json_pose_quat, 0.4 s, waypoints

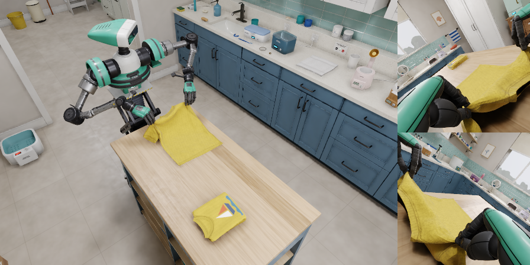R 443 -71 117, 26 30 -92, 80 46 38, 0, tips 14 50 122, 22 50 126, 3 50 127, -13 47 122, -28 49 109. L 445 187 125, 26 -30 -92, -82 43 -38, 0, tips 15 -43 125, 21 -55 127, 4 -49 127, -13 -47 122, -27 -49 109. Base. Camera 1639 -553 1200, -59 41 -69, 60 80 -5
{"right": {"position": [0.443, -0.071, 0.117], "rotation": [0.041, 0.480, 0.854, 0.198], "gripper": 0.000, "thumb": [0.014, 0.050, 0.122], "index": [0.022, 0.050, 0.126], "middle": [0.003, 0.050, 0.127], "ring": [-0.013, 0.047, 0.122], "little": [-0.028, 0.049, 0.109]}, "left": {"position": [0.445, 0.187, 0.125], "rotation": [0.037, -0.493, 0.846, -0.201], "gripper": 0.000, "thumb": [0.015, -0.043, 0.125], "index": [0.021, -0.055, 0.127], "middle": [0.004, -0.049, 0.127], "ring": [-0.013, -0.047, 0.122], "little": [-0.027, -0.049, 0.109]}, "base": [0.000, 0.000, 0.000]}

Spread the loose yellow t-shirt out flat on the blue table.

{"right": {"position": [0.439, -0.055, 0.125], "rotation": [0.030, 0.476, 0.859, 0.184], "thumb": [0.022, 0.088, 0.095], "index": [0.018, 0.022, 0.109], "middle": [0.005, 0.033, 0.117]}, "left": {"position": [0.440, 0.200, 0.131], "rotation": [0.029, -0.486, 0.853, -0.188], "thumb": [0.023, -0.091, 0.093], "index": [0.018, -0.025, 0.111], "middle": [0.005, -0.034, 0.117], "little": [-0.028, -0.049, 0.109]}}
